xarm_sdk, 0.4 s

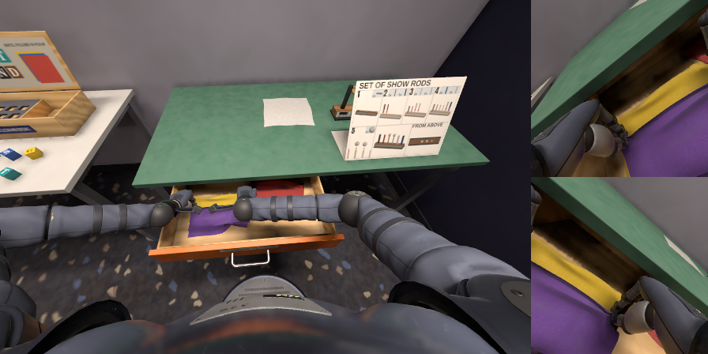R 480 71 699, 8 3 -100, 100 3 8, 0, tips 15 37 125, 22 48 125, 5 48 126, -13 47 122, -27 49 109. L 475 282 699, 8 -3 -100, -100 -2 -8, 0, tips 14 -36 126, 21 -49 125, 4 -49 126, -13 -47 121, -27 -49 110. Base. Head -3 54. Camera 123 -4 1379, 58 -3 -81, -5 -100 0
right.set_servo_cartesian([479.7, 70.8, 699.2, 175.3, -1.7, 91.7])
right.set_gripper_position(0)
right.move_thumb(14.5, 36.9, 125.3)
right.move_index(22.3, 48.4, 125.1)
right.move_middle(5.4, 48.4, 126.2)
right.move_ring(-12.8, 46.6, 121.6)
right.move_little(-27.4, 49.1, 109.4)
left.set_servo_cartesian([474.6, 281.9, 699.0, -175.5, -1.8, -88.8])
left.set_gripper_position(0)
left.move_thumb(14.3, -36.0, 125.5)
left.move_index(21.1, -49.1, 125.2)
left.move_middle(3.9, -48.7, 126.2)
left.move_ring(-12.6, -46.8, 121.2)
left.move_little(-27.4, -48.8, 109.6)
base.move(0.0, 0.0, 0.0)
head.move(-3.0, 54.3)

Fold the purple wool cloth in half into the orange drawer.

right.set_servo_cartesian([479.8, 69.9, 699.0, 175.4, -1.6, 91.7])
right.set_gripper_position(231)
right.move_thumb(15.4, 23.1, 124.1)
right.move_index(21.5, 69.1, 126.3)
right.move_middle(4.2, 69.5, 125.0)
right.move_ring(-14.0, 68.9, 121.8)
right.move_little(-28.0, 69.6, 109.4)
left.set_servo_cartesian([474.5, 282.0, 699.0, -175.5, -1.8, -88.8])
left.set_gripper_position(213)
left.move_thumb(14.6, -23.3, 124.0)
left.move_index(21.0, -65.8, 125.5)
left.move_middle(4.3, -66.0, 125.4)
left.move_ring(-12.6, -68.6, 122.0)
left.move_little(-27.4, -71.9, 109.9)
base.move(-0.1, 0.0, 0.0)
